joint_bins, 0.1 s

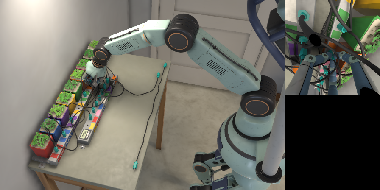R joints 6 42 73 -4 33 11, 685 -93 913, 40 -10 -91, 89 -22 41, 7, tips 0 -10 145, 9 7 145, -10 8 145. Torso joints 250. Base. Camera 214 810 1909, 16 -65 -74, -97 -23 0

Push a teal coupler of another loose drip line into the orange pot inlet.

128 129 127 128 128 128 0 128 128 128 128 128 128 128 128 128 128 128 128 128
